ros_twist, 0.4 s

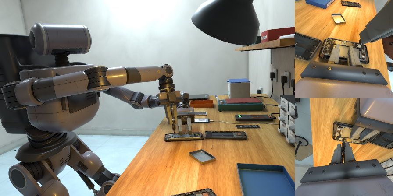R 562 -8 79, 16 -25 -96, 84 54 0, 13. L 608 20 26, 15 -86 -49, -99 -17 0, 28. Camera 729 -835 339, -30 94 -18, 95 29 -9

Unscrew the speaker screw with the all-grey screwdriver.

right_twist: {linear: {x: 0.001, y: 0.000, z: -0.022}, angular: {x: -0.02, y: -0.01, z: 0.00}}
right_gripper: {position: 0.003}
left_twist: {linear: {x: 0.000, y: 0.000, z: 0.000}, angular: {x: 0.00, y: 0.00, z: 0.00}}
left_gripper: {position: 0.028}
